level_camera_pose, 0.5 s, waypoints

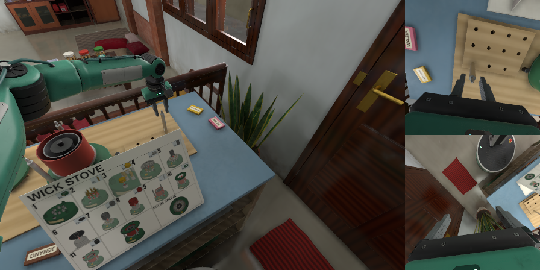R 426 133 255, 0 100 0, -100 0 0, 110. L -178 514 616, 0 100 1, -86 0 -51, 34. Base. Head 0 47. Camera 676, 0 73 68, 100 0 0
R606533314500600500400500500110 L456628404500600501414500449034 B500500500 E500500

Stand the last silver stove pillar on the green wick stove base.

L456634404500600501414500449034 B500500499
